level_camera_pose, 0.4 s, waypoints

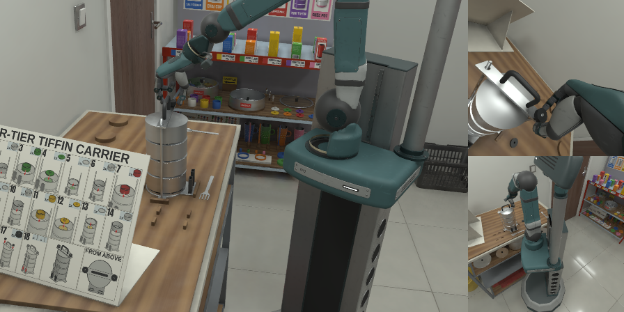R -143 473 1272, 1 99 12, -100 0 8, 18, tips 15 24 124, 15 69 126, 7 43 74. Base. Camera 1620, 3 45 90, 100 -6 0
R464618568501599512400500508018t500500500i500500500m500500500 B500500500

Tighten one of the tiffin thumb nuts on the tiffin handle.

R464618567493594534402501478000t501506499i501491498m500500501
